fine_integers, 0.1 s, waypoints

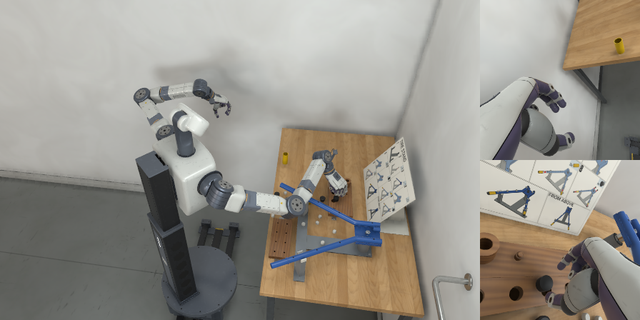R 679 -346 880, 0 0 -100, 26 -97 0, 24, tips 15 19 125, 15 74 126, 6 43 74, -10 40 66, -22 39 60. L 438 321 1085, 0 0 -100, -99 15 0, 41, tips 15 -19 125, 23 -75 125, 7 -74 125, -10 -40 66, -21 -39 59. Base. Camera -468 -1176 2425, 40 59 -70, 81 -58 -3
67867,-34623,88048,31138,4071,-40,2443,1484,1943,12472,1518,7447,12555,575,4325,7403,-990,4039,6624,-2166,3926,5951,43828,32086,108538,20472,-23796,64,4053,1454,-1888,12455,2337,-7450,12503,657,-7432,12541,-1023,-3995,6635,-2142,-3918,5916,0,0,0

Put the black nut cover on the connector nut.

68010,-34794,85708,31145,4055,-40,2462,1552,1919,12470,1505,7449,12551,567,4326,7413,-992,4043,6639,-2134,3909,5990,43833,32091,108538,20473,-23798,67,4109,1458,-1892,12458,2340,-7445,12505,658,-7427,12544,-1027,-4007,6701,-2073,-3961,5836,-9,-6,-5
